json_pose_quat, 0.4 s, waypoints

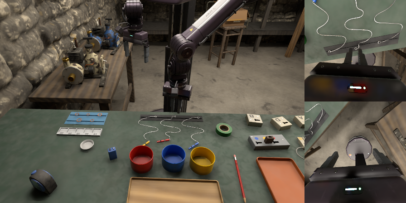R 373 45 204, 0 0 -100, 0 -100 0, 110. L 433 314 49, 1 0 -100, 31 -95 0, 17. Camera 1021 642 577, -64 -50 -59, -61 79 -1
{"right": {"position": [0.373, 0.045, 0.204], "rotation": [0.001, 1.000, 0.000, -0.001], "gripper": 0.110}, "left": {"position": [0.433, 0.314, 0.049], "rotation": [0.002, -0.987, -0.159, -0.005], "gripper": 0.017}}

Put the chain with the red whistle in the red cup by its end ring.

{"right": {"rotation": [0.000, 1.000, 0.000, 0.000]}, "left": {"position": [0.419, 0.305, 0.018], "rotation": [0.000, -0.982, -0.190, 0.001]}}
